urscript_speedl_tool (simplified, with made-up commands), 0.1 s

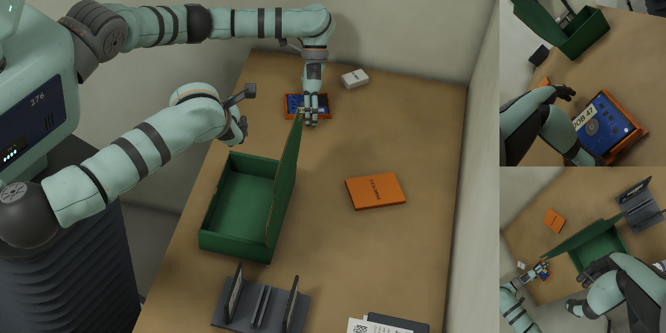R -18 883 911, 14 25 96, 22 94 -28, 30, tips 12 18 104, 17 61 105, 3 60 105. L 143 1199 1250, -4 100 -1, -3 1 100, 81, tips 13 30 91, 18 -108 93, 3 -107 94. Base. Camera 1211, 0 75 66, 100 0 0

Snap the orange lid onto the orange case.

right: speedl(in_tool([0.000, 0.000, 0.000, 0.00, 0.00, 0.00]), a=5)
right: rq_move(161)
right: set_thumb([0.000, 0.000, 0.000])
right: set_index([0.000, 0.000, 0.000])
right: set_middle([0.000, 0.000, 0.000])
left: speedl(in_tool([0.000, 0.000, 0.000, 0.00, 0.00, 0.00]), a=5)
left: rq_move(0)
left: set_thumb([0.000, 0.000, 0.000])
left: set_index([0.000, 0.000, 0.000])
left: set_middle([0.000, 0.000, 0.000])
set_base([0.000, 0.000, 0.00])
